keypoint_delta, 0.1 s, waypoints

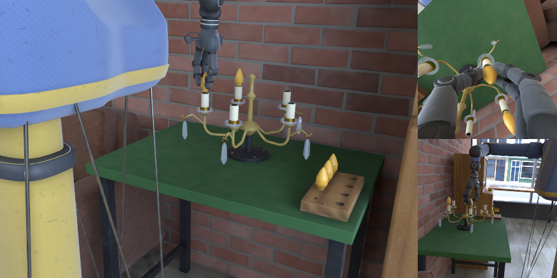R -6 259 1406, -5 100 8, -39 -9 92, 20, tips 0 -20 177, 15 22 178, -15 24 178. Base. Camera 520, 1 32 95, 100 -2 0

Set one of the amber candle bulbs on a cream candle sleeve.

R495502500493499513521501491t500508498i500493498m500492498 B500500500
